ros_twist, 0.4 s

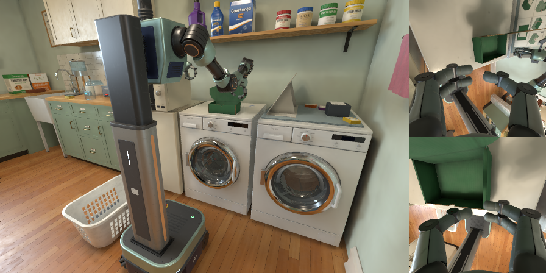R 648 -230 978, 9 31 -95, 8 -95 -30, 18, tips 0 -17 130, 12 17 131, -12 18 133. L 686 145 1108, 5 -59 -80, -11 -80 59, 16, tips 0 17 130, 12 -16 130, -12 -16 131. Base. Camera -686 -680 1195, 82 45 -35, 47 -88 -3

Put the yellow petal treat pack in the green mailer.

right_twist: {linear: {x: -0.013, y: -0.034, z: 0.031}, angular: {x: 0.00, y: 0.00, z: 0.00}}
right_gripper: {position: 0.016}
right_thumb: {thumb_x: 0.000, thumb_y: 0.000, thumb_z: 0.000}
right_index: {index_x: 0.000, index_y: 0.000, index_z: 0.000}
right_middle: {middle_x: 0.000, middle_y: -0.001, middle_z: -0.003}
left_twist: {linear: {x: 0.002, y: 0.006, z: 0.009}, angular: {x: 0.00, y: 0.00, z: 0.00}}
left_gripper: {position: 0.016}
left_thumb: {thumb_x: 0.000, thumb_y: 0.000, thumb_z: 0.000}
left_index: {index_x: 0.000, index_y: 0.000, index_z: 0.000}
left_middle: {middle_x: 0.000, middle_y: 0.000, middle_z: 0.000}
cmd_vel: {linear: {x: 0.000, y: 0.000}, angular: {z: 0.000}}
